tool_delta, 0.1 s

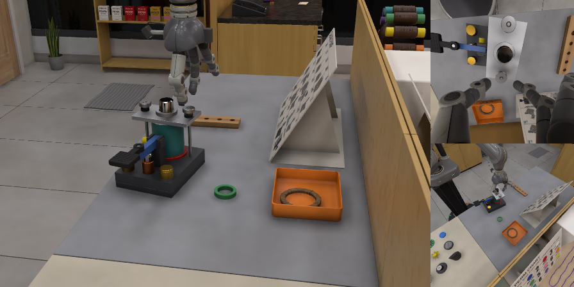R -72 410 1176, 1 100 2, 31 -2 95, 46, tips 0 -36 176, 30 123 159, 0 33 178, -30 122 159. Base. Camera 625, -1 42 91, 100 2 0

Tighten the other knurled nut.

R500500503500500484499t500500500i500502498m500500500r500503497 B500500500
